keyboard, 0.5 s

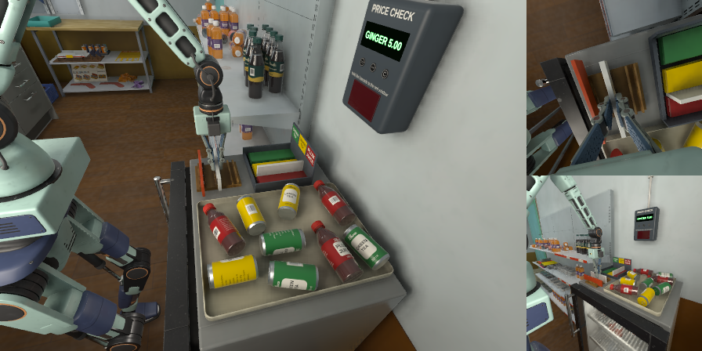R -124 477 623, 0 100 0, 97 0 25, 9. Base. Camera 536, 3 64 77, 100 -5 0

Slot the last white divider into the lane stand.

> d15 r46 w7 q8 x2
